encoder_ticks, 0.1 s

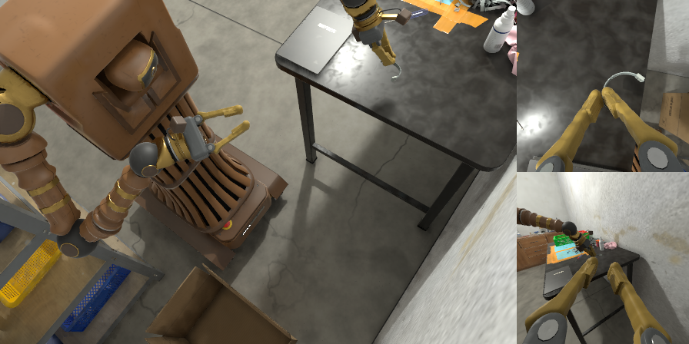R joints 26 26 135 134 31 37 34, 399 50 991, 49 87 -2, 80 -46 -37, 18. L joints 111 70 50 100 -109 -45 -114, 532 447 838, 49 6 -87, 40 -90 16, 1. Torso joints 335. Camera 791 -197 1681, -37 23 -90, 78 60 -17
2347,2349,3581,3570,2401,2468,2433,18,3314,2843,2612,3185,804,1535,752,1,335

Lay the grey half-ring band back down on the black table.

2347,2349,3581,3570,2401,2468,2433,18,3262,2801,2580,3125,632,1566,863,0,335
